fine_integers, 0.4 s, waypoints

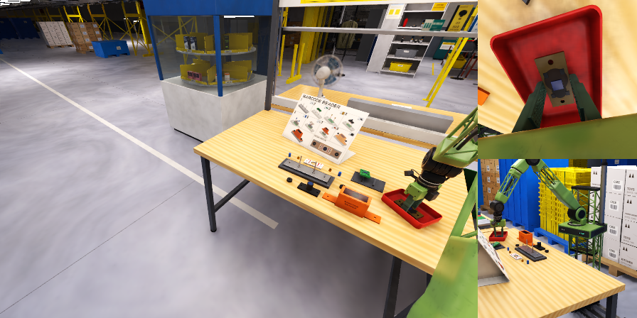R 799 -238 12, 0 0 -100, 63 -77 0, 43. Base. Camera 22 226 666, 76 29 -58, 35 -94 0
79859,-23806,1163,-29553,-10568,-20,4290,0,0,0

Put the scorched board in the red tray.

79781,-23772,933,-29613,-10592,-20,5790,0,-17,-1
